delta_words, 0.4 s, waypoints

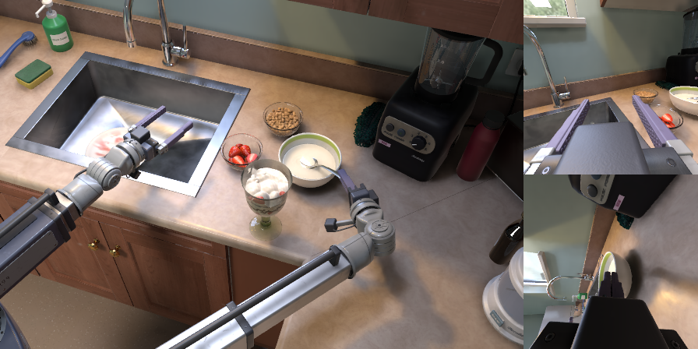R 204 1009 817, -20 29 94, 20 95 -25, 1. L -215 952 955, 59 5 81, 81 0 -59, 80. Camera 2013, 0 78 63, 100 -1 0

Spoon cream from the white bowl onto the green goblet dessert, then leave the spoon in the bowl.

R up 84 near 2 tipaway 18 tipleft 14 close 1 L right 0
